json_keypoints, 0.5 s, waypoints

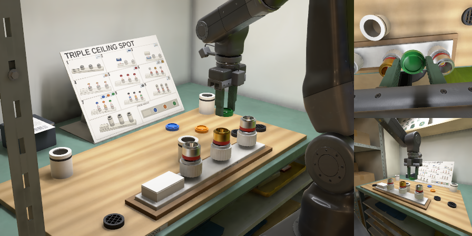R 456 -92 160, 0 1 -100, 9 -100 -1, 44. Base. Camera -293 792 574, 68 -64 -36, -68 -73 1
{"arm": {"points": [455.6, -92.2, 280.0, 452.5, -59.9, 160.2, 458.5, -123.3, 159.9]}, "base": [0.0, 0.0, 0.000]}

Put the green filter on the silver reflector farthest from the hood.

{"arm": {"points": [428.7, -160.5, 292.3, 425.7, -134.6, 172.2, 430.7, -187.0, 172.3]}, "base": [-0.2, 0.0, 0.000]}
